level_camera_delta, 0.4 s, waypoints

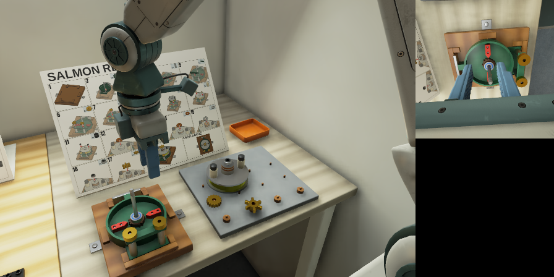R -112 337 441, 1 100 0, 48 -1 -88, 35. Base. Camera 1268, 0 53 85, 100 1 0

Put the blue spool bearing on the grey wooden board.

R466510474500501500500 B500500500
